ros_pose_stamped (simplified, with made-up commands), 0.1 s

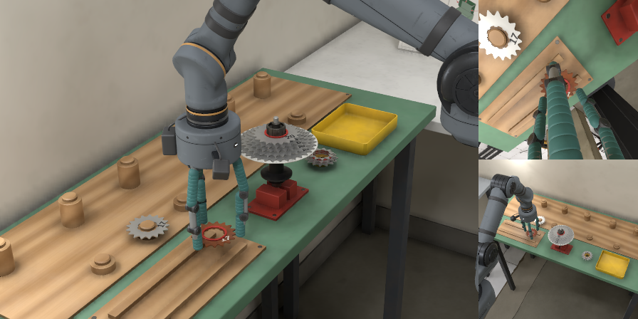R 620 23 47, 0 0 -100, 0 -100 0, 72. Base. Camera -37 899 775, 50 -72 -48, -83 -55 -3
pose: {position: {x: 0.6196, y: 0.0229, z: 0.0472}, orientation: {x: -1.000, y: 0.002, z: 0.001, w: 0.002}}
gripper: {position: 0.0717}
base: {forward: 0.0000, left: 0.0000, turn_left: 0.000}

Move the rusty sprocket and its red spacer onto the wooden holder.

pose: {position: {x: 0.6198, y: 0.0228, z: 0.0316}, orientation: {x: -1.000, y: 0.002, z: -0.001, w: 0.002}}
gripper: {position: 0.0660}
base: {forward: 0.0000, left: -0.0002, turn_left: 0.000}
